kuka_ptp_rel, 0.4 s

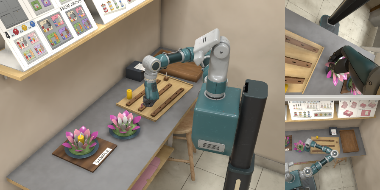R joints 88 76 -84 127 98 -84 -102, 406 -249 125, 54 -13 -83, -70 49 -53, 0, tips 14 41 124, 24 52 125, 5 54 124, -10 42 56, -22 42 51. Torso joints 649. Base. Camera -10 1113 1125, 25 -79 -56, -95 -30 0

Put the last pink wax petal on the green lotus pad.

PTP_REL {A1 -0.92, A2 -3.55, A3 0.95, A4 0.30, A5 1.65, A6 -1.18, A7 -12.83}
